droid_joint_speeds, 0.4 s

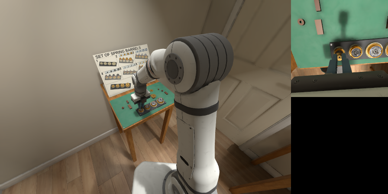R joints -28 18 114 0 47 -8, 468 215 55, 1 0 -100, 58 -81 0, 11. Torso joints 444. Base. Camera 6 155 595, 72 5 -70, 6 -100 0

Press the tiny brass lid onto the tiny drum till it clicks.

[0.00, 0.04, 0.02, 0.00, -0.06, 0.00, 0.93, 0.000, 0.000, 0.000, 0.000]
